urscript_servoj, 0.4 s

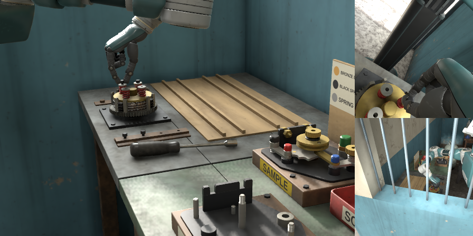R joints 78 44 -90 117 118 -87 -92, 313 -72 94, -5 1 -100, -95 30 5, 0, tips 15 37 124, 16 57 125, 7 45 63, -10 43 55, -22 42 50. Torso joints 670. Base. Camera -208 -1208 411, 49 81 -33, 85 -52 -3
servoj([1.3607, 0.7736, -1.5784, 2.0425, 2.0588, -1.5168, -1.6042])
rq_move(255)
set_thumb([0.015, 0.037, 0.124])
set_index([0.016, 0.057, 0.125])
set_middle([0.007, 0.045, 0.063])
set_ring([-0.010, 0.043, 0.055])
set_little([-0.022, 0.042, 0.050])
set_torso([0.670])
set_base([0.000, 0.000, 0.0000])

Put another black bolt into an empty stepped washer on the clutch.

servoj([1.3351, 0.9758, -1.5676, 2.1665, 1.9935, -1.1958, -1.1862])
set_thumb([0.016, 0.050, 0.120])
set_index([0.018, 0.047, 0.121])
set_middle([0.007, 0.044, 0.063])
set_little([-0.021, 0.042, 0.050])
set_base([0.000, 0.000, -0.0004])
